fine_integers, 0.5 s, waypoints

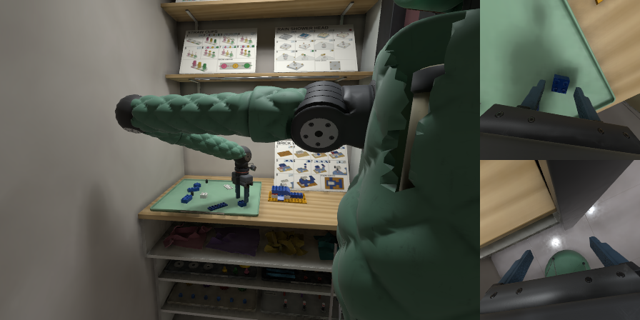R 423 -61 25, 34 0 -94, 0 -100 0, 110. L 511 577 43, 0 0 -100, -59 -81 0, 57. Base. Camera -505 241 472, 92 31 -22, 32 -95 0
42280,-6097,2453,30922,-12,5451,11000,51103,57713,4284,29844,-9685,-32,5651,0,0,0

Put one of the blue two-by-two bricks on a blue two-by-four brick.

42301,-6076,2443,30924,-14,5459,11000,51091,57752,2341,29912,-9607,18,4845,3,-2,-3
